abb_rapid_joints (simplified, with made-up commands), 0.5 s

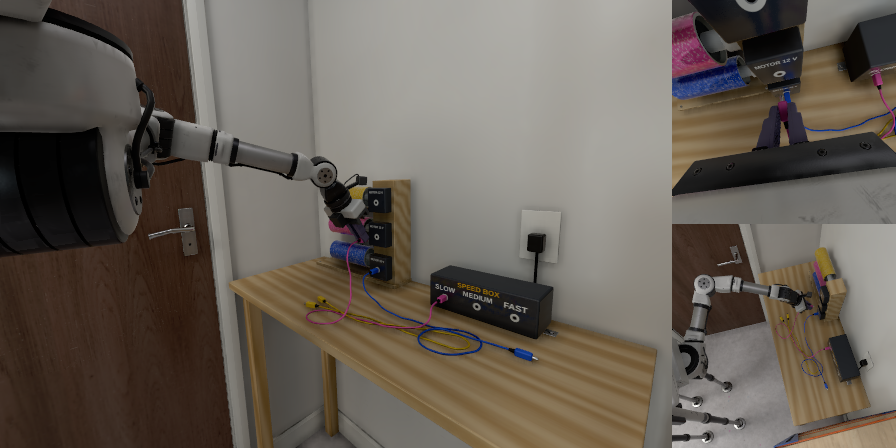R joints -64 106 104 98 92 42 -29, 872 130 170, 57 -12 -81, -18 -98 1, 12. Torso joints 687. Base. Camera 190 -326 345, 77 62 -16, 62 -78 -4
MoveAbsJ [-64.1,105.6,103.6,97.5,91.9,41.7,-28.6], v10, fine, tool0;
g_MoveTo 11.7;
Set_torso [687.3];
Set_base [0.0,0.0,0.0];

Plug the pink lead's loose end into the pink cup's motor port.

MoveAbsJ [-62.2,104.7,103.7,95.1,91.8,41.6,-28.1], v20, fine, tool0;
g_MoveTo 0.0;
Set_base [0.1,0.0,0.0];
